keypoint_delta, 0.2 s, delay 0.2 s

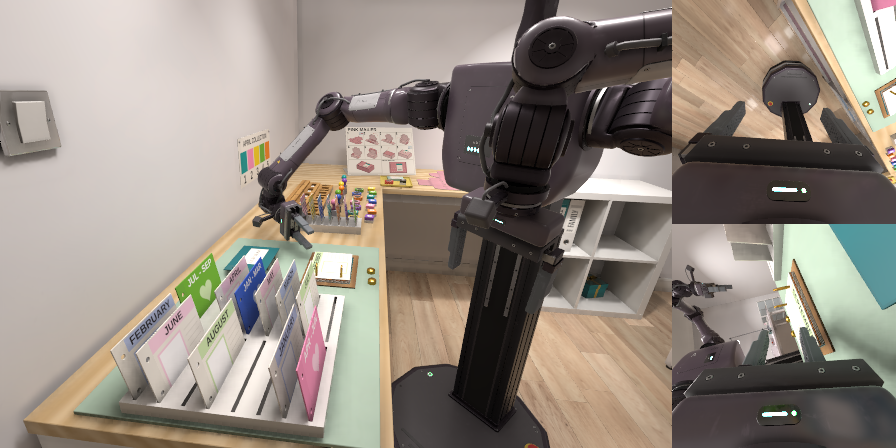R -70 391 890, 61 26 -75, -10 96 25, 44. L 227 244 423, 6 98 17, -61 -10 78, 110. Base. Camera 465, 1 36 93, 100 -3 0

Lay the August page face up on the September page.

R484438411492562512475511498 L501500500499500500499500500 B500500500
